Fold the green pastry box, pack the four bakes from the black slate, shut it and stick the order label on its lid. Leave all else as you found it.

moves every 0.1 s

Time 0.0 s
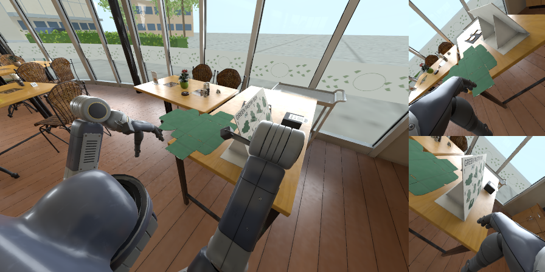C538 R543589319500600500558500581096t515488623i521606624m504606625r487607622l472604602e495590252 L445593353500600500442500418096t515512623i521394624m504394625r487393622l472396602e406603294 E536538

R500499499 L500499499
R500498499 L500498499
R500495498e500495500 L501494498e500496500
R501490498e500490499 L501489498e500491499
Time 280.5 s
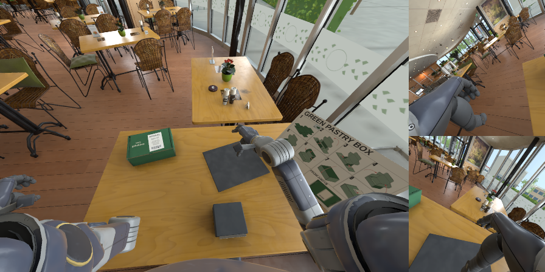C551 R537627343479595523495475597096t515488623i521604625m504606625r488606622l472604602e586626249 L355618286477593530556538426042t515481624i521425625m504425625r487424622l472423609e435631257 E497552

R515490499498503500500t500516502i500488501m500488500r500489500l500491505
R527483500495506500500t500515501m500489500r500489500l500491504
R540476501493508501500t500510500i500495499m500488500r500489500l501490504e528482519
R549470502492510501500t500509500i500494499m500488500r500489500l501492503e535474521
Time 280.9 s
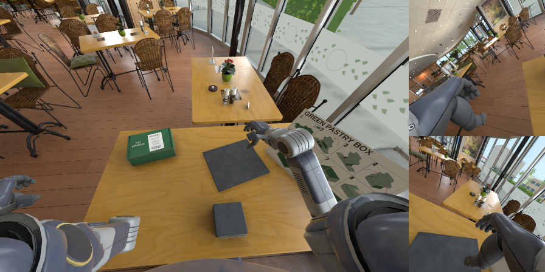C552 R551618343481597518505483598070t515506625i521591626m504591626r488591622l472592608e593621254 L355618286477593530556538426042t515481624i521425625m504425625r487424622l472423609e435631257 E497552

R552468502491510501500t500511500i500491500m500488500r500489500l500490502e533471520
R551468501491510501500t500510500i500491500m500488500r499489500l500490501e530469517
R551468501492511501500t500502500i500490500m500495500r499495500l500494500e528468515 L500500498
R552468501491511501500t500501500i500497500m500495500r500495500l500497499e526467513
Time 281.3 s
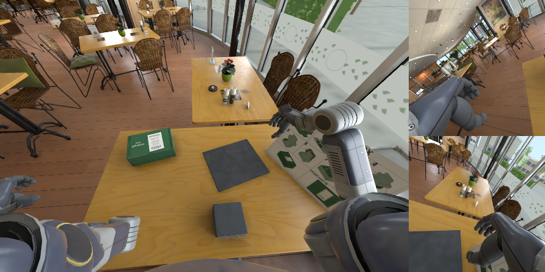C552 R574604344481598508522497598049t515515625i521579626m504579626r487580622l473581610e607608261 L355618286477593530556538426042t515481624i521425625m504425625r487424622l472423609e435631257 E497552

R553470501491511501500t500502500i500496500r500497500l500497500e523465512
R554472501490511501500t500503499i500498499l500498500e521466509
R555475500490512501500t500501500e518466507
R556479499490513501500t500501500i500499500e516466504
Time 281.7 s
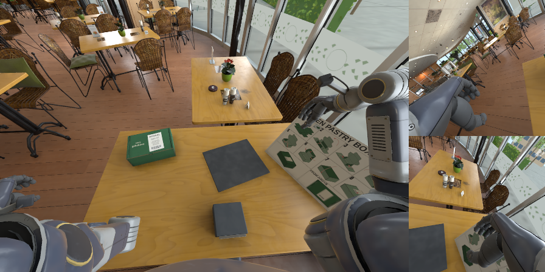C552 R598593344479598496539512591045t515517625i521576625m504576626r487577622l473579609e616593265 L355618286477593530556538427042t515481624i521425625m504425625r487424622l472423609e435631257 E497552

R558483497490513501500e518462496
R559487496490512501500e515464496
R560493495490513501500e510470499
R560499494489513501500
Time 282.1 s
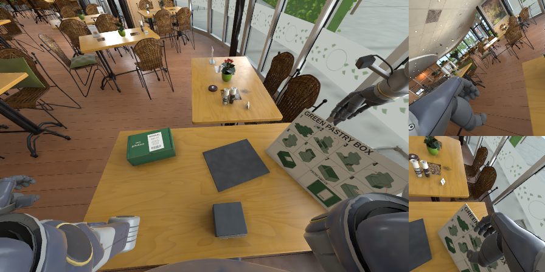C551 R625588342474595485555528579044t515517625i521576626m504576626r487577622l473579609e622577264 L355618286477593530556538426042t515481624i521425625m504425625r487424622l472423609e435631257 E497552

R560503493489513500500
R558506492489513500500
R555509492489513500500
R544513494491511500500e498481513
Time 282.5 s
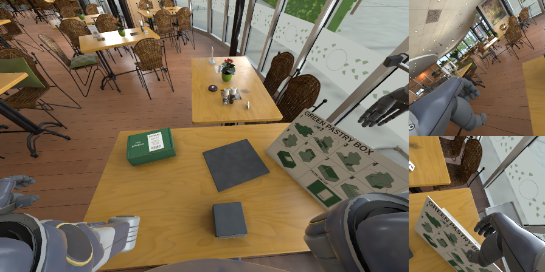C552 R650591338468591474568541561044t515517625i521576626m504576626r487577622l473579609e623567269 L355618286477593530556538426042t515481624i521425625m504425625r487424622l472423609e435631257 E497552

R524518496
R507517498
R500510499
R499502499500500499500
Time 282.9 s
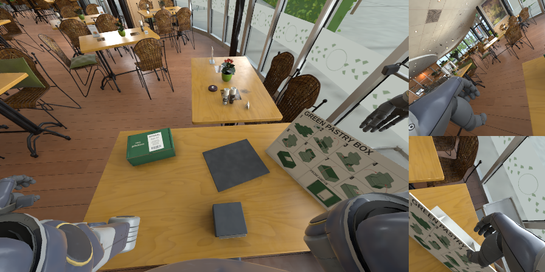C552 R654596338468591473570542558044t515517625i521576626m504576626r487577622l473579609e622567270 L355618286477593530556538426042t515481624i521425625m504425625r487424622l472423609e435631257 E497552

R499500499
hold
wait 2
R498499499
hold
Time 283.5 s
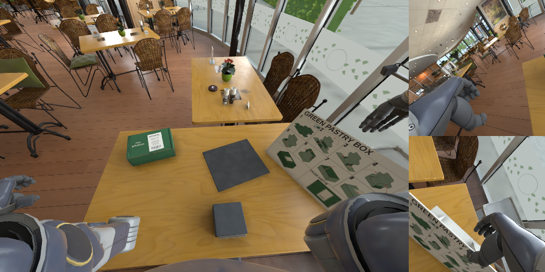C552 R654597338468591473570542558044t515517625i521576626m504576626r487577622l473579609e622567270 L355618286477593530556538426042t515481624i521425625m504425625r487424622l472423609e435631257 E497552

hold
R494510497t500501500i500499500m500499500r500498500l500499500
R489521495
R487524494500499501500
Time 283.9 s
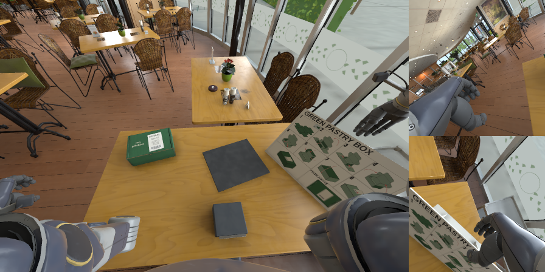C552 R651603337468591473570542558042t515518625i521576626m504575626r487576622l472578609e622572268 L355618286477593530556538426042t515481624i521425625m504425625r487424622l472423609e435631257 E497552

R488523493
R489521493500500500500
R490518493
R494510495
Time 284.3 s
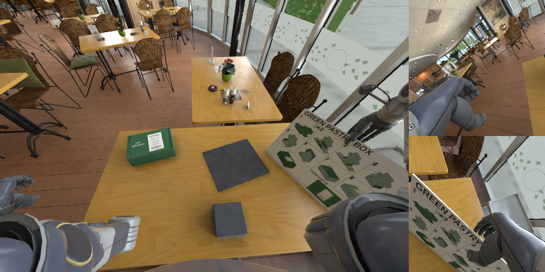C552 R646612334468591473569542558042t515518625i521575626m504575626r487575622l472578609e622580263 L355618286477593530556538426042t515481624i521425625m504425625r487424622l472423609e435631257 E497552

hold
hold
Rt500505500i500495500m500495500r500495500l500497500
R499499499i500494500r500494500l500496500
Rt500506500i500494500m500494500r500494500l500496500
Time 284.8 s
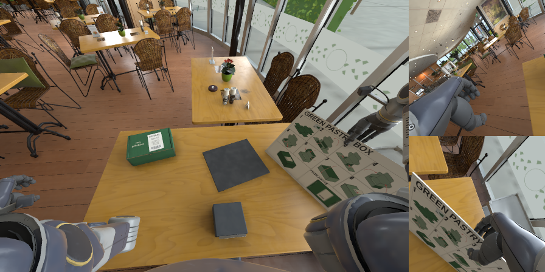C552 R646612334468591473569542558033t515522625i521570626m504571626r487570622l472575609e621581263 L355618286477593530556538426042t515481624i521425625m504425625r487424622l472423609e435631257 E497552

Rt500505500i500494500m500494500r500494500l500496500
Rt500505500i500494500m500494500r500494500l500495500
Rt500505500i500494500m500494500r500494500l500495500
Rt500506500i500494500m500494500r500494500l500495500
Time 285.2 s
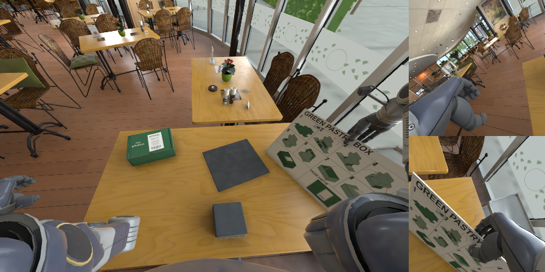C552 R646612334468591473569542558020t515528625i521563626m504563626r487563622l472569609e621581263 L355618286477593530556538426042t515481624i521425625m504425625r487424622l472423609e435631257 E497552

Rt500505500i500494500m500494500r500494500l500495500
Rt500506500i500494500m500494500r500494499l500495500
Rt500506500i500493500m500494500r500494499l500494500
Rt500506500i500493500m500494500r500494500l500494500
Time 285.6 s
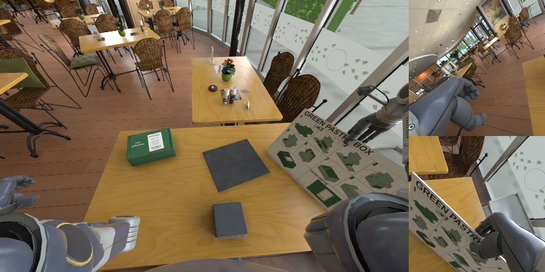C552 R646612334468591473569542558005t515535625i521556626m504555626r487555621l472562609e621581263 L355618286477593530556538426042t515481624i521425625m504425625r487424622l472423609e435631257 E497552

Rt500506499i500494499m500494499r500495500l500494500
Rt500506500i500498499r500496500l500494500
Rt500504498i500495498m500499499r500495500l501491500
Rt501511496i499491497m500498499r500495500l501492500 L499500499
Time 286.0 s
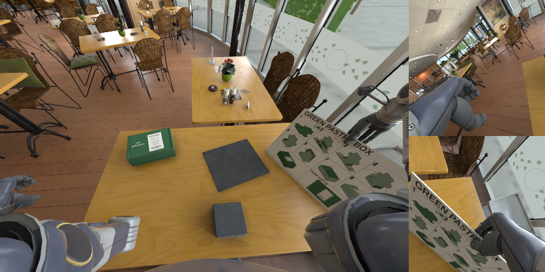C552 R646612334468591473569542558000t515538625i521554626m504553625r487550622l472553610e621581263 L355618286477593530556538426042t515481624i521425625m504425625r487424622l472423609e435631257 E497552

Rt502518492i499487495m500495497r501497499
Rt502520492i499487495r501496498
R499497499i499487495
R499490499
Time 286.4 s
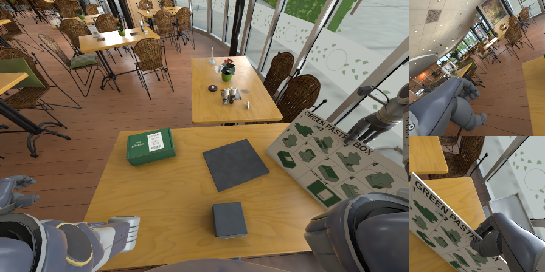C552 R646612334467590473569543558000t516539624i521553626m504552625r487549622l473549610e621581263 L355618286477593530556538426042t515481624i521425625m504425625r487424622l472423609e435631257 E497552

R499481499e503488502
R499475499e504483503
R500472499
R499471499
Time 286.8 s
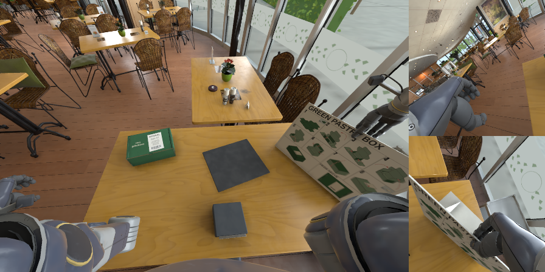C552 R646601334468591473569542558000t516539624i521553626m504551624r487548621l473549610e623575264 L355618286477593530556538426042t515481624i521425625m504425625r487424622l472423609e435631257 E497552

R499471499
R499471499
R499472499
R499476499
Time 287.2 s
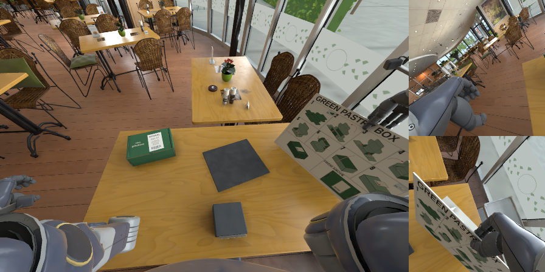C552 R646589334468591473569542558000t516539624i521553626m504551624r487548621l473549610e623568266 L355618286477593530556538426042t515481624i521425625m504425625r487424622l472423609e435631257 E497552

R499481499
R499488499
hold
hold
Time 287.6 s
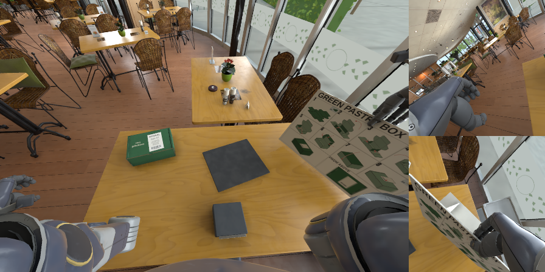C552 R646586334468591473569542558000t516539624i521553626m504551624r487548621l473549610e623565268 L355618286477593530556538426042t515481624i521425625m504425625r487424622l472423609e435631257 E497552

Rt500520492m500497499
R497498498
R485497497500498500500e502498494
R471495496500495500500e503496487
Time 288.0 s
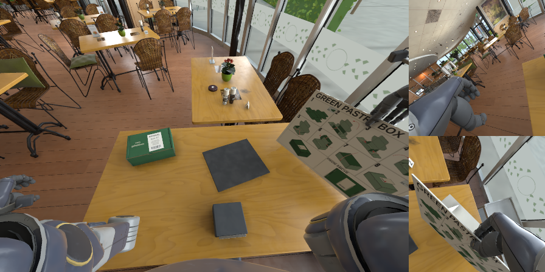C552 R642585334468591472568542560000t516539624i521553626m504551625r487548621l473549610e624564266 L355618286477593530556538426042t515481624i521425625m504425625r487424622l472423609e434631257 E497552

R457492494500491500500e505487481
R446492492500489500500e506479479
R441492491500489500500e503474482
R440491491500489501500e501466485 Le502499498
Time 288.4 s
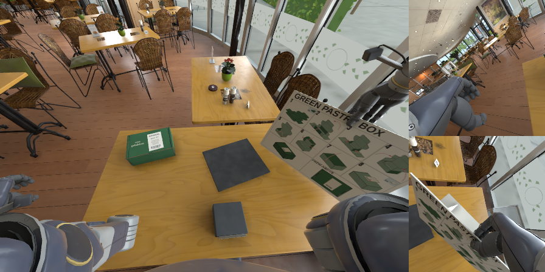C552 R619581331474591468558541571000t516539624i521553626m504551625r487548621l473549610e626555258 L355617286477593530556538427042t515481624i521425625m504425625r487424622l472423609e434631258 E497552

R441492491499489501500e499466489
R442492492500489501500e496467498
R441494492500489501500e495476505
R440495492500488501500e496491515
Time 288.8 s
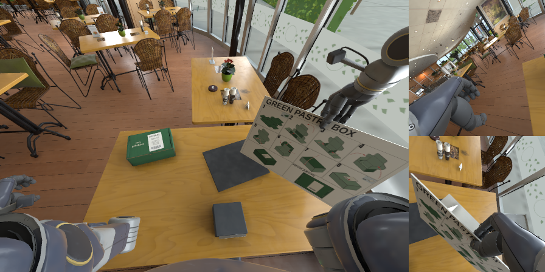C551 R593581327480591463544542579000t516539624i521553626m504551625r487548621l473549610e625543256 L355618286477593530556538427042t515481624i521425625m504425625r487424622l472423609e435631257 E497552

R440496492500488501500e497504524
R441496492500487501500e495505530
R441497492500487501500e492504535
R441499492499487500500e488505542
